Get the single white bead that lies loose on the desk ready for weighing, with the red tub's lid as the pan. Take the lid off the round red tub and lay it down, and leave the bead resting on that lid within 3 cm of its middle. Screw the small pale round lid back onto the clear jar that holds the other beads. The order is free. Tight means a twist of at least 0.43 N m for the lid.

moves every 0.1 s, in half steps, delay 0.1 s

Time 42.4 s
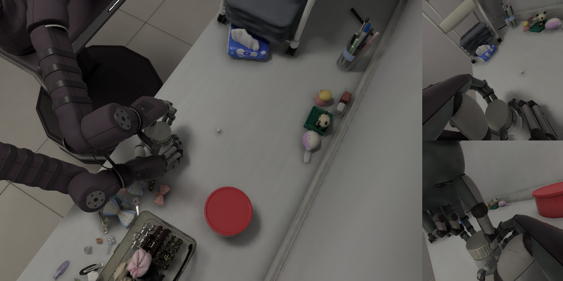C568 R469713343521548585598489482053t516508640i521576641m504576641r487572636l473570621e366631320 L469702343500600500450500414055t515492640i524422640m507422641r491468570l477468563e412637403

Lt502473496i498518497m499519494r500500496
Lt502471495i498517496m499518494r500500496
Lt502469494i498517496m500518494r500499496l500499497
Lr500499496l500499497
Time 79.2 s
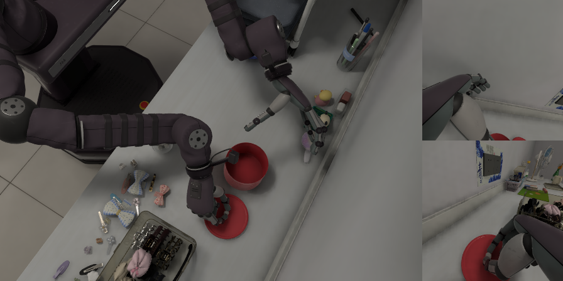C568 R514717292549586484468500405000t515530639i515554641m507536571r491534562l478534555e402651327 L544677326471553420406499533114t515539629i521377632m504376632r487376627l471379612e477614444

Rt500497500i500503500l500500501
Rt500495499i500505499
Rt500483500i500516500m500500503r500499504l500499503
Ri500515500m500501504r500498506l500499504
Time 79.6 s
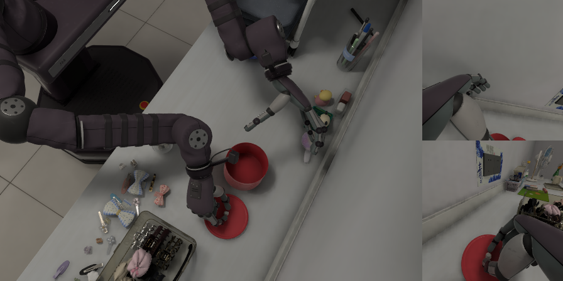C568 R514717292549586484468500405009t514524639i515561640m507536571r491534562l478533557e402651327 L544677326471553420406499533114t515539629i521377632m504376632r487376627l471379612e477614444

Rm500499507r500498506l500499505
Rm500499506r500499504l500499503
Rm500499505l500499502
Rr500500502
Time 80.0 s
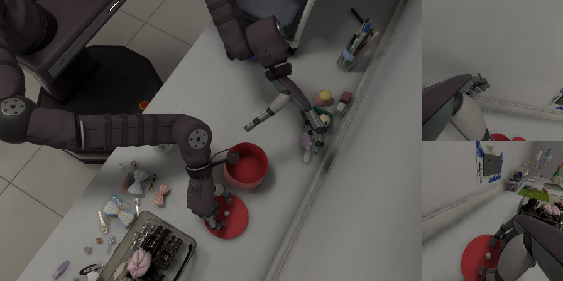C568 R514717292549586484468500405026t514512640i515572641m507535578r491532569l478532562e402651327 L544677326471553420406499533114t515539629i521377632m504376632r487376627l471379612e477614444

Rl500500501
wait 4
R499490503
R499458503
R495420503e492462498
R483394507e480448493
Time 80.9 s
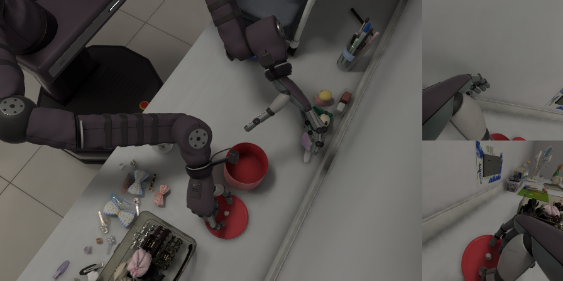C568 R514715292549586484468500405027t514512640i515572641m507535580r491532570l478532563e402650327 L545677326471553420406499533114t515539629i521377632m504376632r487376627l471379612e477614444

R466390512e464440488
R446398521e447438484
R429408529e433436483
R416418531e424440483
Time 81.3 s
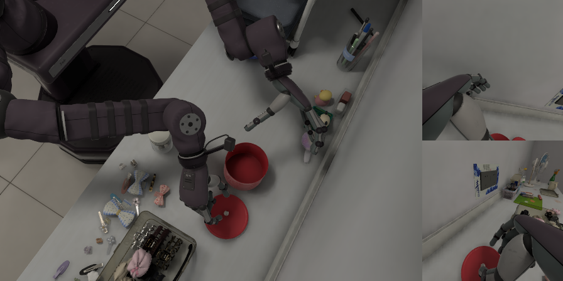C568 R508696294549586484468500405027t514512640i515572641m507535580r491532570l478532563e393637324 L544677326471553420406499533114t515539629i521377632m504376632r487376627l471379612e477614444

R416426531e424444488
R439450523
R467474514
hold
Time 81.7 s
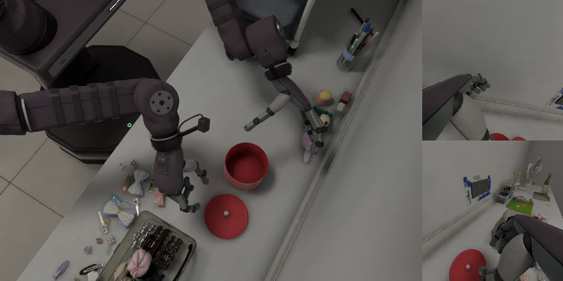C568 R496685298549586484468500405027t514512640i515572641m507535580r491532570l478532563e384630323 L544677326471553420406499533114t515539629i521377632m504376632r487376627l471379612e477614444

hold
hold
hold
hold
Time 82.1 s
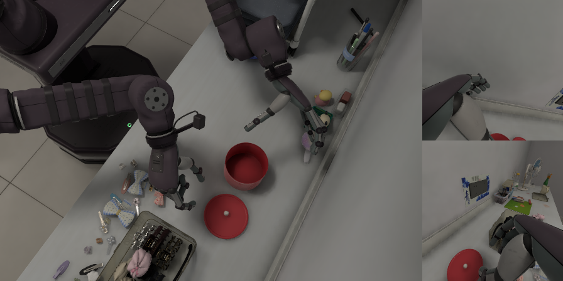C568 R495684298549586484468500405027t514512640i515572641m507535580r491532570l478532563e382629323 L544677326471553420406499533114t515539629i521377632m504376632r487376627l471379612e477614444

hold
hold
hold
hold
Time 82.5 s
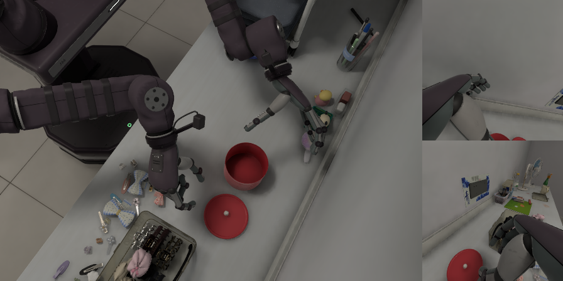C568 R495684298549586484468500405027t514512640i515572641m507535580r491532570l478532563e382629323 L544677326471553420406499533114t515539629i521377632m504376632r487376627l471379612e477614444

hold
hold
hold
hold
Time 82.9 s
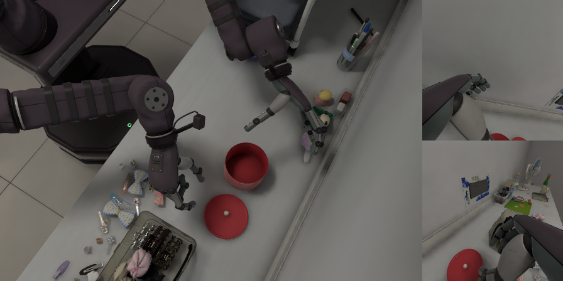C568 R495684298549586484468500405027t514512640i515572641m507535580r491532570l478532563e382629323 L544677326471553420406499533114t515539629i521377632m504376632r487376627l471379612e477614444

done
